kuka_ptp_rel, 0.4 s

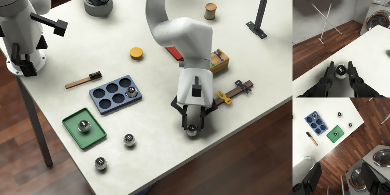R joints -35 -51 10 145 17 76 -76, 331 -399 313, 22 5 -97, 69 -71 12, 89. L joints 76 51 -41 105 153 31 -129, 587 -93 39, 60 -60 -53, -71 -71 0, 33. Camera 1096 -679 1197, -46 37 -81, 63 77 0

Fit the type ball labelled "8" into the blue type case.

L: PTP_REL {A1 3.23, A2 -5.44, A3 -0.68, A4 2.76, A5 -2.27, A6 -2.47, A7 -0.07}
L: GRIP(23.5)
